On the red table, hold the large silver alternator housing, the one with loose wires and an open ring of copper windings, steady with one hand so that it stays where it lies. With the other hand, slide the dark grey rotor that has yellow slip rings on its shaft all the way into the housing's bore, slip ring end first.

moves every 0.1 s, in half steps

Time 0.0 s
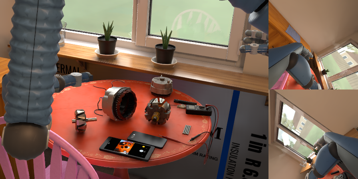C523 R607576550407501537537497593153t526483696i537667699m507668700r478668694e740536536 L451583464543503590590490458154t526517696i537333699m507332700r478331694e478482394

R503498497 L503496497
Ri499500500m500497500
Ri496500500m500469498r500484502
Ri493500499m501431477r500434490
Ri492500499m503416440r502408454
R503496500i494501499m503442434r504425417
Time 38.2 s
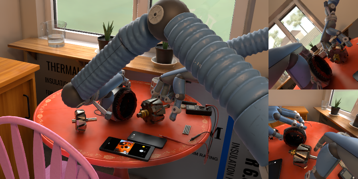C523 R537656566470590469442509581072t526508698i527642700m510570619r482565607e674550526 L488646562515578561459561433127t527497698i537338700m507350699r478349694e526541460

R468508469
R468510469502498499500e460528491
R474510474502498499500e466534496
R482508481m500500501
R489508483
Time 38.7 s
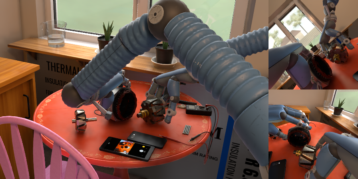C523 R532657562472591470442509581072t526508698i527642700m510570619r482565605e668551524 L488646563515578561459561433127t526497698i537338700m507350699r478349694e526541460

R494510487
L503496500
Rr500500502
hold
Rr500500503
R505504493t500503500i500496500r500500502 L502496499
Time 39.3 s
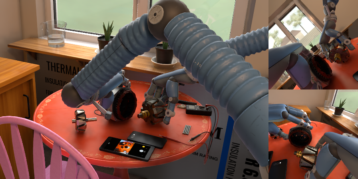C523 R531658561473591470441509581072t526508698i527642700m510570619r482564605e666551523 L488646562515578561459561432127t527497698i537338700m507350699r478349694e526541460

R507504492500500500500t500504500
R507504489t500504500i500495500
Rt500504500i500495500
R507504492500500500500t500504500i500495500
Rt500504500i500495500r500500501
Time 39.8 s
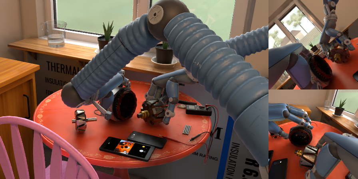C523 R531658561473592471441509581063t527512698i527634700m510570619r482564605e666550523 L488646562515578561459561433127t527497698i537338700m507350699r478349694e526541460

Rt500498500i500495500
Ri500495500 L504496499
Ri499500500
Rt500510500i501492500m500500498r500500499 Li500501500
Rt501521499i502482498m501499495r500501496
Rt501527498i503475497r500500495
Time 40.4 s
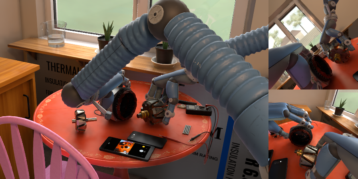C523 R531658560474592471441509581059t527514698i527628700m510570618r482564604e665549522 L488646562514578561459561432127t527497698i537338700m507350699r478349694e526541460

Rm500500495r500500495
Rt501529497i503475496m500500495r500501496
Rm500500495r500501496
Rt500527497i502474496m500500495r500501496
Rm500500495r500501496
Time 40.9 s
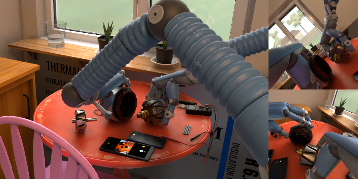C523 R531659560474592471441509581054t527517698i527626699m511569608r482566596e666550523 L488646563514578561459561432128t527497698i537338700m507350699r478349694e526541460

Ri503474497m500500495r500501496
hold
Rt501525498m500501497r500502497
hold
R500490497m500502498
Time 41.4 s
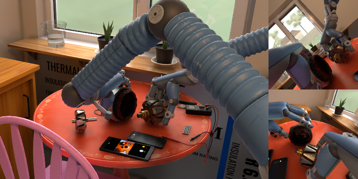C523 R531659560473592471442509581054t526519698i527626700m511571602r482569590e666550523 L488646563514578561459561432127t527497698i537338700m507350699r478349694e526540460

hold
hold
R501476494
R502462493497504500500
R504452489492516496500
R504448486488528494500
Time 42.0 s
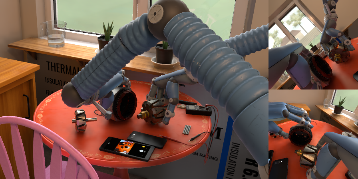C523 R532658559474592470445512583055t524519698i526627700m511572601r482569590e665548522 L488646563515578561459561432127t527497698i537337700m507350699r478349694e526540460

R505446483484536493500
R503450482483540491500
R507446484481542492500e467486478
R506450485479542493500e469494481
R507456484479542493500e475498484
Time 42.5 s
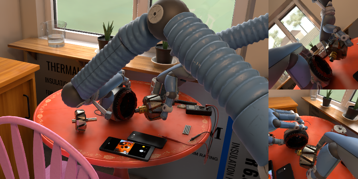C523 R532652556472590466470525592055t524518698i525628700m511572601r482569590e660539514 L488646563515578561459561432127t527497698i537337700m507350699r478349694e526540460

R506464482479542496500
R505472478478542498500
R505472481479542499500
R505472481479540499500
R504476479478540502500
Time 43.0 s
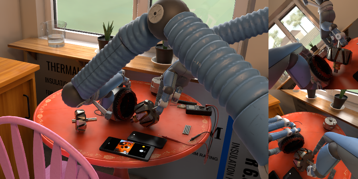C523 R532647552463585463498539592030t528535697i528610698m511572601r482569590e656535510 L488646563514578561459561432127t527497698i537337700m507350699r478349694e526540460

R502500470479540499500t500522496i504473495
R503514472477540500500t501518497i502484497
R499512473477540500500t501515497i501487498
R498506476480536501500t500511498i501490498
Rt498489505i497514506m500498519r500496517
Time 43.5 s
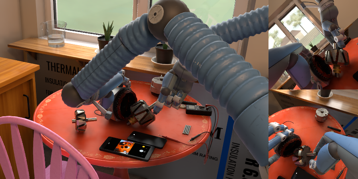C523 R531647547453580462521552583000t528559693i531586694m511571602r482568591e653534507 L488646562515578561459561432127t527496698i537337700m507350699r478349694e526541460

R502498490t498490505i497513506 Lt500496500i500503500r500501500
Rt499495504i499508504
Rt500505501i500500502
Rt500507500i500497501
Rt500507500i500496500
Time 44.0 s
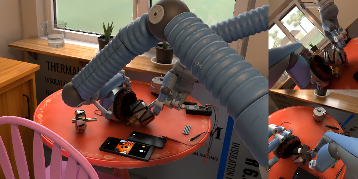C523 R531647547452579463524553581002t527555698i529595700m511570620r482565607e652533506 L488646563514578561459561432127t527496698i537338699m507350699r478349693e526541460

R503496497500500500500t500506500i501494500
Rt500505500i501494500
Rt500505500i501493500
Rt499505500i500498500
Rt499505500i500499499
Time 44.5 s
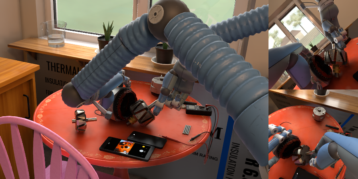C523 R531647547452579463525553581000t526563698i530590701m511570620r482565607e652533506 L488646563514578561459561432126t527496698i537338699m507350699r478349693e526541460

Rt500505498i501491497m500500499r500500499
R510496500t501500498i501495498
R522496502t500487500i499507500
R537494508t501484501i498519501
R551494513t500479501i497521501m500500501r500500501
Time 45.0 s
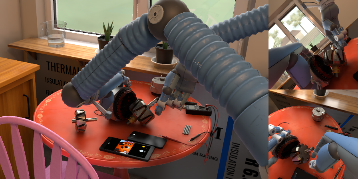C523 R534647548452579463524553581008t527551698i529600700m511570619r482565606e654532506 L488646562514578561459561432126t527496698i537338699m507350699r478349693e526541460

R556488519504496499500
R557482523509492498500
R546472525517482496500
R530464527526476494500e513484497
R514458524532468495500e500486490
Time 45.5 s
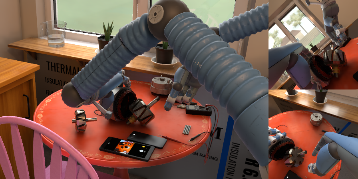C523 R542644552455582466519546587023t527540698i527609700m511570620r482565607e661525507 L488646563515578561459561432126t526496698i537338699m507350699r478349693e526541460

R501458520536466494500e488486482
R488458514538466493500
R481458508539466494500
R474460503535470495500
R473466498527476496500
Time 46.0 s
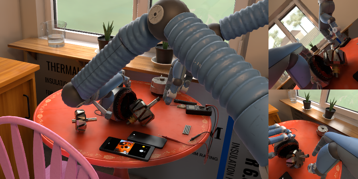C523 R540636557465591479497522598023t527540698i527609700m511570620r482565607e659519500 L488646563515578561459561432126t526496698i537338699m507350699r478349693e526541460

R478474495519484498500
hold
hold
hold
hold
hold
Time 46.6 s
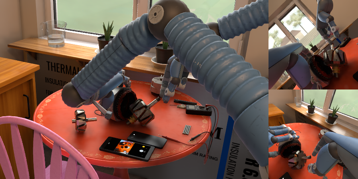C523 R538634556467593483492516598023t527540698i527609700m511570620r482565607e656517496 L488646563515578561459561432126t526496698i537338699m507350699r478349693e526541460

hold
R503498500
hold
R503500500
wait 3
R493504495t500503500i501496500
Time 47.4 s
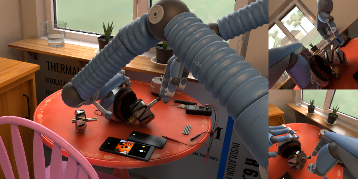C523 R538635557467593483492516598023t527540698i527609700m511570620r482565607e656518497 L488646563515578561459561432126t526496698i537338699m507350699r478349693e526541460

R481510492t500506500i501493500
R473518491i501493500
R470520491t500505500i501493500
R474518490500500500500t500504500i500498499
R481516489t500504500i500499499
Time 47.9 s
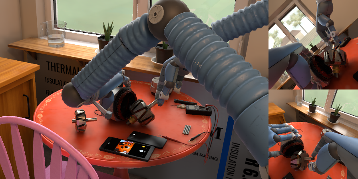C523 R532639555468593482492516598011t527548698i529601700m511570620r482565607e651521496 L488646563514578561459561432126t526496698i537338699m507350699r478349693e526541460

Rt500504500
Rt500505500
Rt499505500
R502498496t499505500
Rt500504500
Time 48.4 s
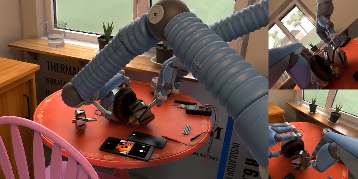C523 R532639555467593483493516598005t526556698i528603700m511570620r482565607e650522496 L488646562514578561459561432126t526496698i537338699m507350699r478349693e526541460

Rt500504500
Rt500504500
Rt500504500
Rt500504500
Rt500504500
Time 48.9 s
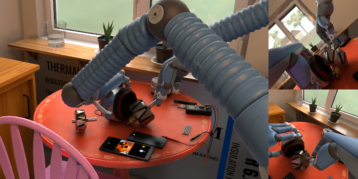C523 R532639555467593483493516598000t527562698i528603700m511570620r482565607e650522496 L488646562514578561459561432126t526496698i537338699m507350699r478349693e526541460

Rt500504500
Rt500503499i501495499m499500499r500500499
Rt501512495i502485496m500500495r500500496
Rt502520492i504476493m500499495r500500495
Rt502523491i504475492m500499495r500500495
